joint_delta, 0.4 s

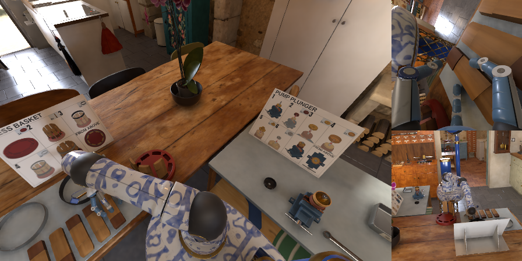R joints -28 79 -17 58 31 103 6, 404 203 822, -84 1 -54, 54 1 -84, 62, tips 0 -39 147, 35 15 146, -34 20 147. Torso joints 565. Base. Camera -5 97 1586, 46 -46 -76, -70 -71 0

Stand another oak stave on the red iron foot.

R505504497506494495494501t500501500i499507500m500501500 B500500500
